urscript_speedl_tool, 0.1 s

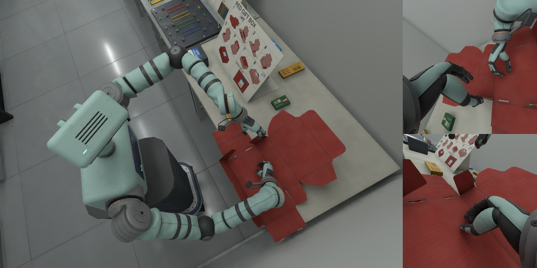R 151 992 239, -30 90 32, 52 -13 85, 14, tips 12 26 105, 18 52 105, 3 53 105. L 117 853 345, 9 99 -7, -92 11 37, 44, tips 13 -11 105, 18 -67 105, 3 -68 106. Base. Camera 1859, -10 92 39, 99 11 0

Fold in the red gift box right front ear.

speedl(in_tool([0.000, 0.000, 0.000, 0.00, 0.00, 0.00]), a=5) # right
rq_move(210) # right
set_thumb([0.000, 0.000, 0.000]) # right
set_index([0.000, 0.000, 0.000]) # right
set_middle([0.000, 0.000, 0.000]) # right
speedl(in_tool([0.000, -0.001, -0.003, 0.00, 0.00, 0.00]), a=5) # left
rq_move(115) # left
set_thumb([0.000, 0.000, 0.000]) # left
set_index([0.000, 0.000, 0.000]) # left
set_middle([0.000, 0.000, 0.000]) # left
set_base([0.000, 0.000, 0.00])
